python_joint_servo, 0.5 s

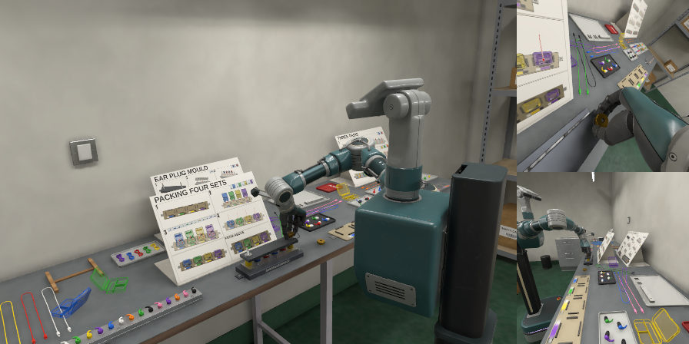R joints 105 44 -113 110 76 -105 147, 501 -222 83, 2 1 -100, 11 -99 -1, 20, tips 17 28 124, 24 61 125, 6 64 125, -11 43 56, -22 42 51. Torso joints 602. Base. Camera -186 807 668, 60 -75 -27, -79 -61 -5
arm.servo_j([1.833, 0.771, -1.965, 1.927, 1.318, -1.838, 2.571])
arm.gripper.move(0.020)
arm.move_thumb(0.017, 0.028, 0.124)
arm.move_index(0.024, 0.061, 0.125)
arm.move_middle(0.006, 0.064, 0.125)
arm.move_ring(-0.011, 0.043, 0.056)
arm.move_little(-0.022, 0.042, 0.051)
torso.move(0.602)
base.move(0.000, 0.000, 0.000)

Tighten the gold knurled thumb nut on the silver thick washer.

arm.servo_j([1.837, 0.741, -1.979, 1.889, 1.381, -1.874, 2.662])
arm.gripper.move(0.005)
arm.move_thumb(0.013, 0.046, 0.119)
arm.move_index(0.022, 0.053, 0.122)
arm.move_middle(0.006, 0.056, 0.122)
torso.move(0.604)
